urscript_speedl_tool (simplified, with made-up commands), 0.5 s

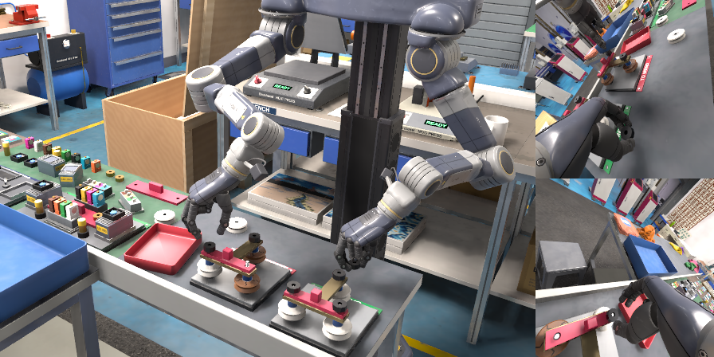R -107 611 1031, 0 100 1, -98 0 -22, 33, tips 15 23 124, 24 71 126, 6 70 125, -10 40 66, -21 39 59. L 211 689 1039, -1 100 0, 98 1 20, 18, tips 15 -30 124, 23 -63 126, 6 -63 125, -10 -43 56, -22 -42 51. Base. Camera 746, 1 43 90, 100 -3 0

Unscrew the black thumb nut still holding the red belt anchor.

right: speedl(in_tool([0.003, 0.000, 0.001, 0.00, 0.00, 0.00]), a=5)
right: rq_move(168)
right: set_thumb([0.000, 0.000, 0.000])
right: set_index([0.000, 0.000, 0.000])
right: set_middle([0.000, 0.000, 0.000])
right: set_ring([0.000, 0.000, 0.000])
right: set_little([0.000, 0.000, 0.000])
left: speedl(in_tool([0.003, 0.025, 0.077, -0.01, -0.01, 0.08]), a=5)
left: rq_move(247)
left: set_thumb([0.000, 0.000, 0.000])
left: set_index([0.000, 0.000, 0.000])
left: set_middle([0.000, 0.000, 0.000])
left: set_ring([0.000, 0.000, 0.000])
left: set_little([0.000, 0.000, 0.000])
set_base([0.000, 0.000, 0.000])
